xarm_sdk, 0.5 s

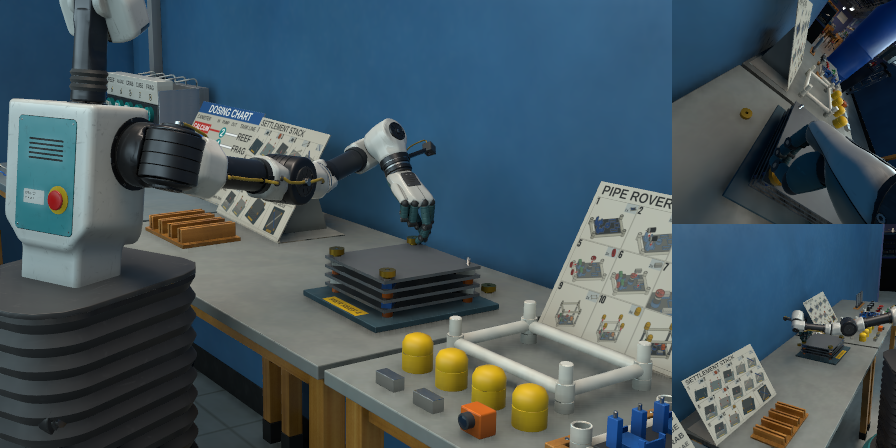R 632 -353 111, 0 0 -100, -46 -89 0, 0, tips 30 46 118, 27 52 126, 8 58 127, -10 43 56, -22 42 51. Base. Camera -1243 -1320 615, 83 52 -22, 53 -85 0
arm.set_servo_cartesian([631.5, -353.4, 111.0, 180.0, 0.0, -27.5])
arm.set_gripper_position(0)
arm.move_thumb(30.1, 46.2, 118.0)
arm.move_index(27.1, 51.7, 125.7)
arm.move_middle(8.3, 57.6, 126.9)
arm.move_ring(-10.2, 42.6, 56.0)
arm.move_little(-21.8, 41.7, 50.8)
base.move(0.0, 0.0, 0.0)

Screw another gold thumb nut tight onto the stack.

arm.set_servo_cartesian([632.1, -344.0, 135.7, 180.0, 0.1, -14.6])
arm.set_gripper_position(430)
arm.move_thumb(15.0, 14.2, 124.4)
arm.move_index(23.7, 78.0, 125.7)
arm.move_middle(6.1, 78.7, 124.7)
arm.move_ring(-10.1, 40.4, 65.6)
arm.move_little(-21.1, 39.7, 58.7)
base.move(0.1, 0.7, 0.1)
